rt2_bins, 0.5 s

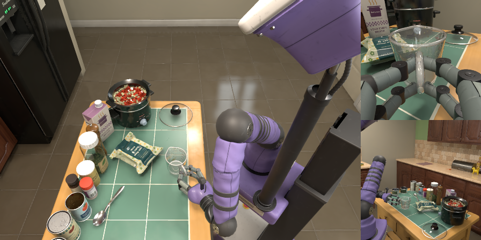R 215 317 75, 95 -27 -15, -27 -96 -1, 0, tips 18 -9 145, 18 7 146, -18 8 146, -18 -10 145. Camera -149 713 932, 48 -49 -72, -72 -70 0

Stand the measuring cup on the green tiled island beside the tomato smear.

0 128 127 109 128 128 128 255 128 128 128 128 128 129 128 128 129 128 128 129
